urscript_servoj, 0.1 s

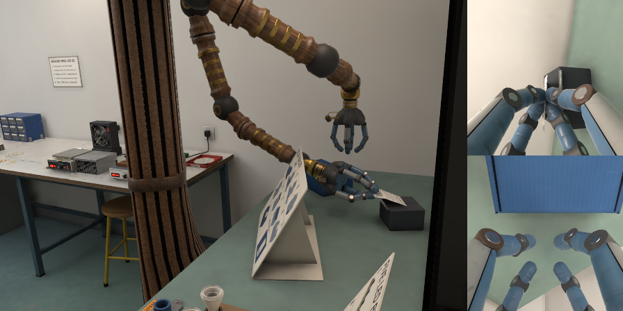R joints 6 58 -89 63 60 -77 0, 696 86 159, 0 0 -100, 50 87 0, 44, tips 0 -32 179, 31 0 179, 0 32 179, -31 0 179. L joints -36 11 -15 59 48 9 11, 618 -318 115, 70 -67 -23, -66 -49 -57, 6, tips 0 13 179, 10 0 179, 0 -13 179, -10 0 179. Torso joints 616. Base. Camera 36 -1544 629, 9 96 -27, 99 -11 -5
servoj([0.1057, 1.0109, -1.5491, 1.0997, 1.0504, -1.3444, -0.0029]) # right
rq_move(198) # right
set_thumb([0.000, -0.032, 0.179]) # right
set_index([0.031, 0.000, 0.179]) # right
set_middle([0.000, 0.032, 0.179]) # right
set_ring([-0.031, 0.000, 0.179]) # right
servoj([-0.6331, 0.1932, -0.2660, 1.0367, 0.8313, 0.1571, 0.1935]) # left
rq_move(247) # left
set_thumb([0.000, 0.013, 0.179]) # left
set_index([0.010, 0.000, 0.179]) # left
set_middle([0.000, -0.013, 0.179]) # left
set_ring([-0.010, 0.000, 0.179]) # left
set_torso([0.616])
set_base([0.000, 0.000, 0.0000])

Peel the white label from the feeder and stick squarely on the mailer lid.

set_middle([0.000, 0.031, 0.179]) # right
set_ring([-0.032, 0.000, 0.179]) # right
servoj([-0.7261, 0.1492, -0.1158, 1.1372, 0.9293, 0.0901, 0.0460]) # left
rq_move(255) # left
set_thumb([0.000, 0.006, 0.174]) # left
set_index([0.000, 0.001, 0.173]) # left
set_middle([0.000, -0.003, 0.173]) # left
set_ring([0.001, 0.000, 0.173]) # left
set_base([0.000, 0.000, -0.0001])
